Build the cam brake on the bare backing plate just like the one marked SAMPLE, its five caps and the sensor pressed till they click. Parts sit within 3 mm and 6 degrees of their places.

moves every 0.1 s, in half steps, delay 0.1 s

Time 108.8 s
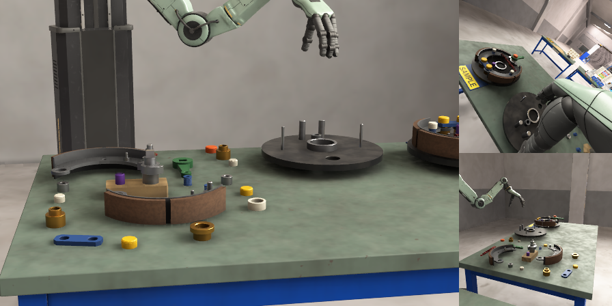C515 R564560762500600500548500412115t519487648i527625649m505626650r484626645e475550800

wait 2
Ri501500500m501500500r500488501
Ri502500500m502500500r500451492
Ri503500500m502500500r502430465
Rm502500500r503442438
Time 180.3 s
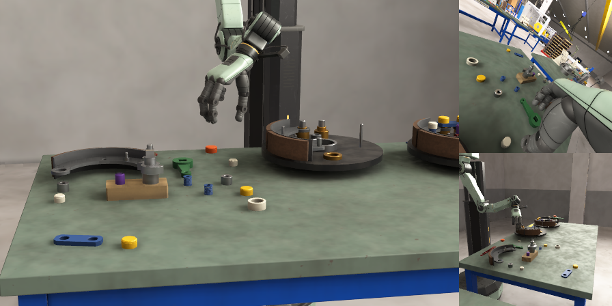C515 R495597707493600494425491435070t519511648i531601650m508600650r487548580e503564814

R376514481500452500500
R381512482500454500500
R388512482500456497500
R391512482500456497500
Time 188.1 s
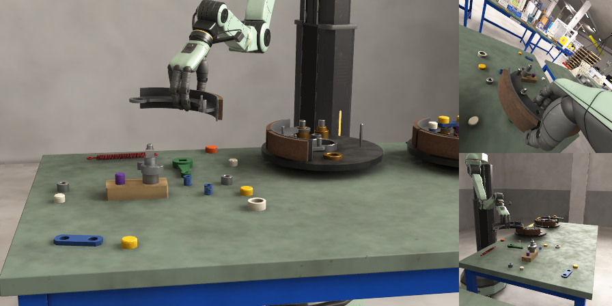C515 R477591722499600496445496416044t519522649i531586650m508584649r487552567e520558829

B477500500
B488500500
B497500502
B501500510
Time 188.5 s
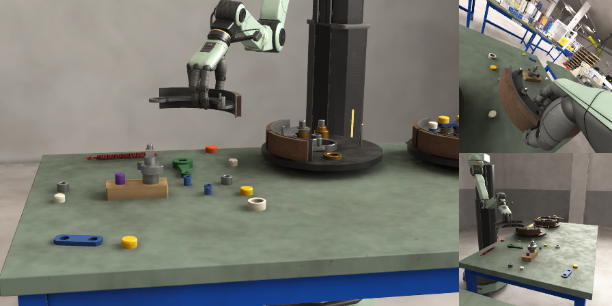C515 R487591726498600496445496416044t520522649i531586650m509584650r487552567e530559834

B501500521
B500500531
R510486503 B500500540
R509486502t501523495m499492497 B500500548
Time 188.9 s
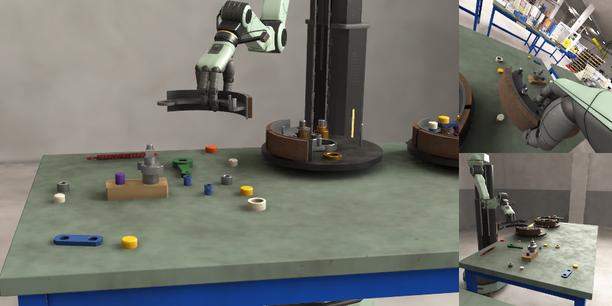C515 R495592722499600496450496413044t520522649i531586650m509584650r487552567e533559832

B500500554
B500500558
R500488503 B500500561
B500500562
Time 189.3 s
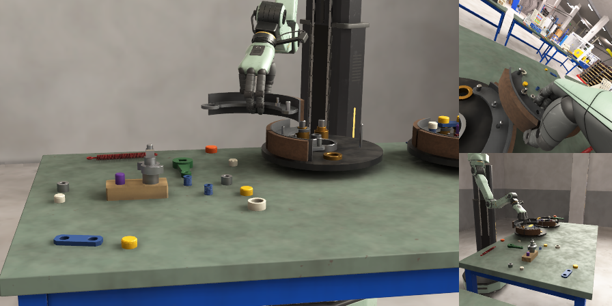C515 R525592712500600496465496406044t519522649i531587650m508584650r487552567e544559827

B500500561
B500500558
B500500553
B500500546
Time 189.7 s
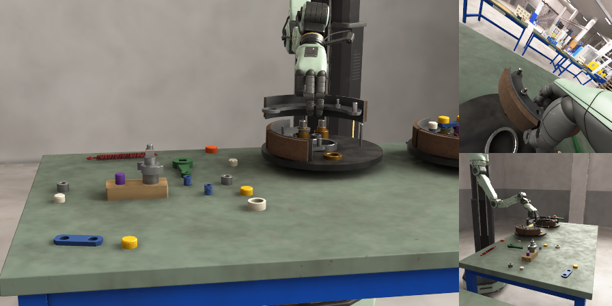C515 R561591707500600496483496402044t519522649i531587650m508584650r487552567e557558823

R498488503497500500500 B500500537
B500500528
B500500518
R496486502 B500500508
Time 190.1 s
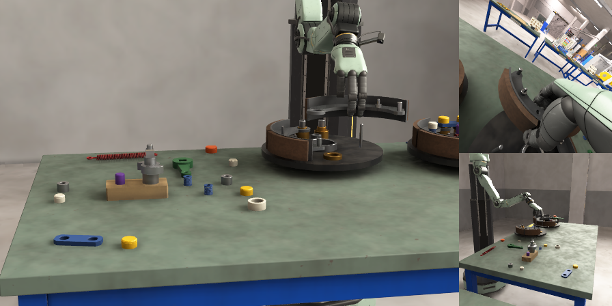C515 R583592708501600496495496400044t519522649i531587650m508584650r487552567e566559823

R495486504
hold
hold
hold
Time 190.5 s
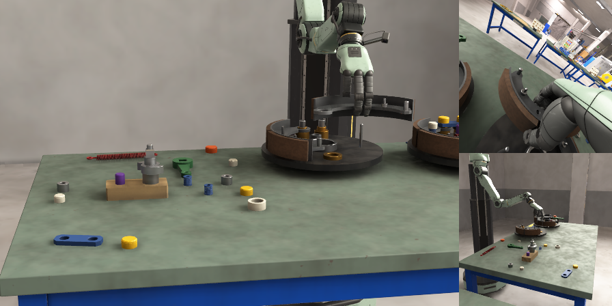C515 R585591708501600496496496400044t519522649i531586650m508584650r487552567e567559823

R502490507497510500500
R503490512497522500500
R505492516498534499500
R509492517498544499500
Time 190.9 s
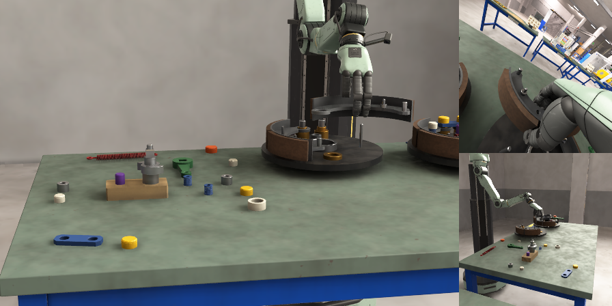C515 R585592709500600496488496401044t519522649i531586650m508584650r487552567e568559824

R510494520497548500500
R510492520497550500500
R510492520499550502500
R510492520499550502500
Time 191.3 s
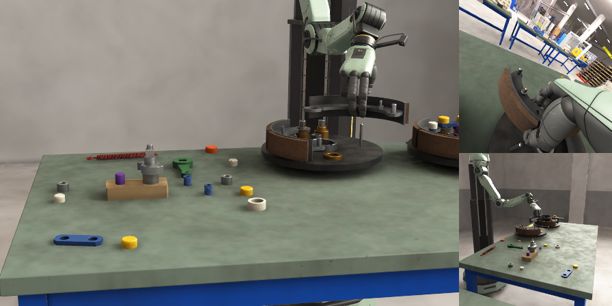C515 R587593712500600495454496411044t519522649i531586650m508584650r487552567e573559824

R510494520499548502500
R510494520499548502500
R510494520499550502500
R507494520499550502500
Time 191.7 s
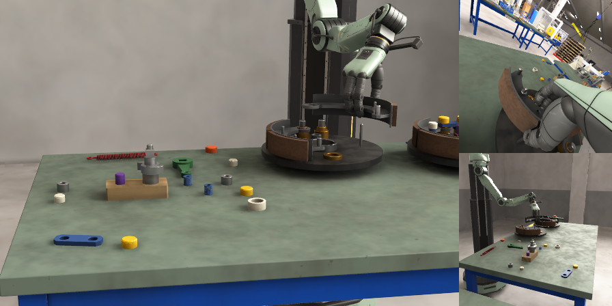C515 R590594716498600495425496434044t519522649i531586650m508584650r487552567e580555821

R509494522499548502500
R508498519499548502500
R508510519499546502500
R507522518500540503500
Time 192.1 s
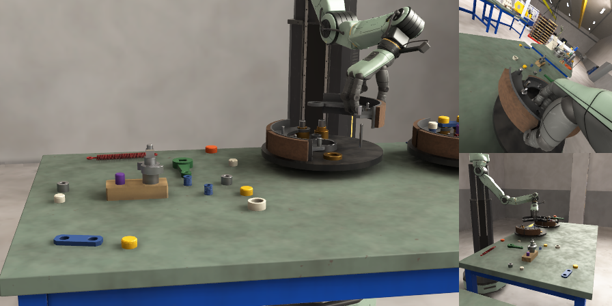C515 R592596720497600495406495467044t519522649i531586650m508584650r487552567e586549816

R504528511502524501500
R501524506500508500500
R499510504
hold
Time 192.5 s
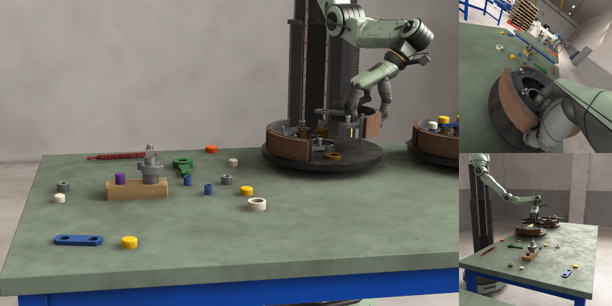C515 R593604722496600496401495486044t519522649i531587650m508584650r487552567e589544811

hold
hold
hold
hold
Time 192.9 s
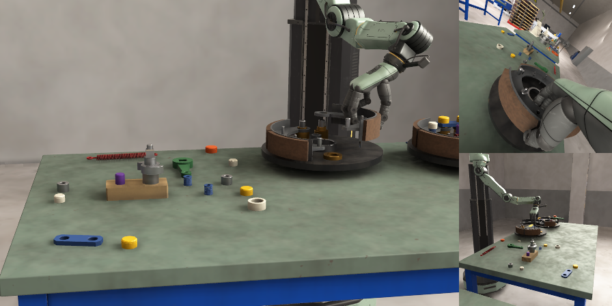C515 R593605722496600496401495486044t519522649i531586650m508584650r487552567e588544811

R499490502499502502500
R499490502499504502500
R499492502499504502500
R500496503
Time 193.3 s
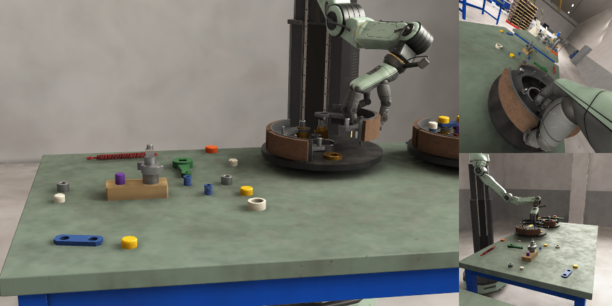C515 R593605722496600496401495488044t519522649i531586650m508584650r487552567e589543811

R500500503
R502500501
R500498503
R500498503
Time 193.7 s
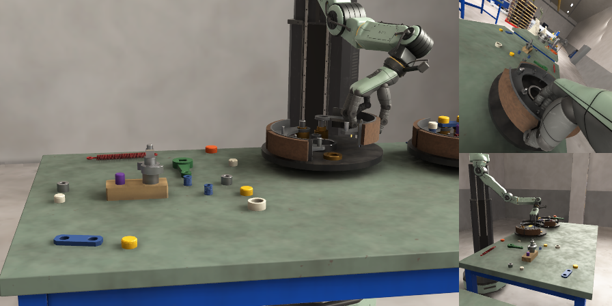C515 R593608722496600496401495488044t519522649i531586650m508584650r487552567e589543810

R499498502
R499498502
R500498503
R500500503
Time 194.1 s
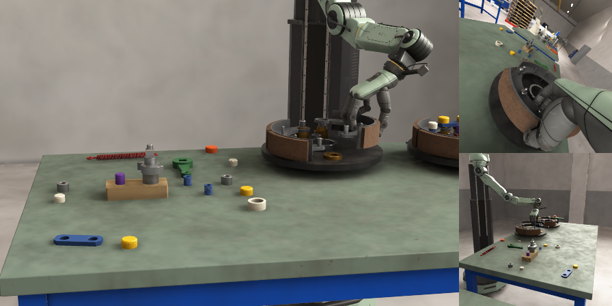C515 R593610722496600496401495488044t519522649i531586650m508584650r487552567e589543810

R500500503
R499500502
R500498500
R502496501
